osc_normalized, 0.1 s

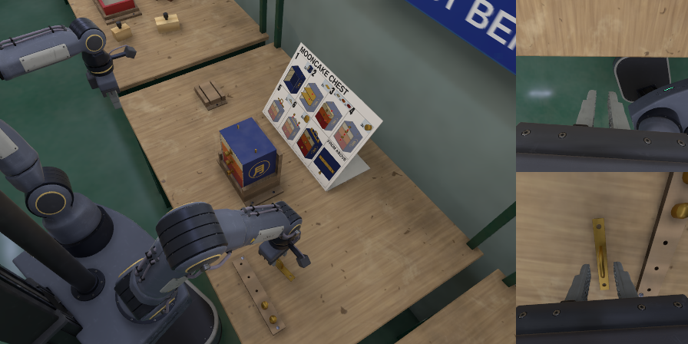R 362 -356 51, 0 0 -100, -99 14 0, 32. L 363 269 260, 0 0 -100, -42 -91 0, 16. Base. Camera 27 -556 1023, 44 36 -82, 64 -77 0

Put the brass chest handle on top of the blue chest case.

[-0.003, 0.000, -0.022, 0.000, 0.000, 0.000, 0.41, 0.000, 0.000, 0.000, 0.000, 0.000, 0.000, 0.71, 0.000, 0.000, 0.000]
